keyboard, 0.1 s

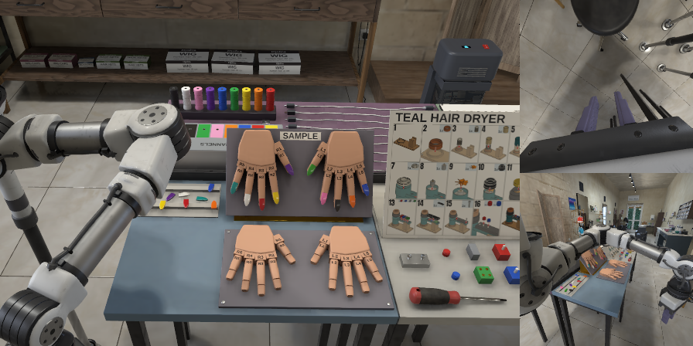R -287 748 327, 0 100 0, -78 0 63, 29. Base. Camera 1665, 1 64 77, 100 -2 0

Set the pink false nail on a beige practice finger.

> d6 w23 q7 z2
